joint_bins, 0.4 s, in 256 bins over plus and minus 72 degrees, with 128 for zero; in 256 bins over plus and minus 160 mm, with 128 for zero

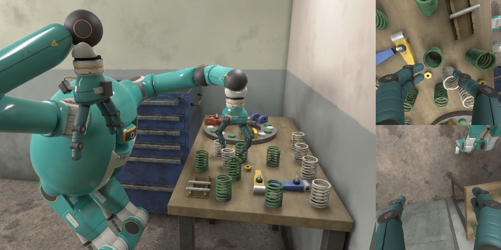R joints 109 120 -44 113 124 -116 -57, 328 -419 1069, 0 0 -100, 0 100 0, 126, tips 0 -75 146, 12 74 147, -12 74 147. L joints 130 34 -80 67 -77 94 -133, 575 -12 914, -1 1 -100, -97 25 1, 57, tips 0 37 145, 12 -36 146, -12 -36 147. Torso joints 350. Base. Camera 692 -903 1287, -29 91 -31, 95 30 -2

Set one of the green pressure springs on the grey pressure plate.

128 128 128 128 128 128 128 255 128 128 128 128 128 128 128 128 128 127 122 127 120 127 127 125 115 128 128 128 128 128 128 128 128 128 128 128 128 128
